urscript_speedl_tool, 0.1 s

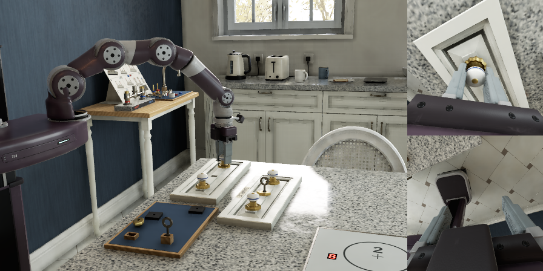R -482 265 957, 0 100 0, -50 0 -86, 94. L 56 502 1702, -1 100 0, 55 1 -84, 33. Base. Camera 551, -1 24 97, 100 3 0

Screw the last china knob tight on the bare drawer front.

speedl(in_tool([0.000, 0.000, 0.000, 0.00, 0.00, 0.00]), a=5) # right
rq_move(0) # right
speedl(in_tool([0.000, 0.001, -0.004, 0.00, -0.01, -1.08]), a=5) # left
rq_move(182) # left
set_base([0.000, 0.000, 0.00])
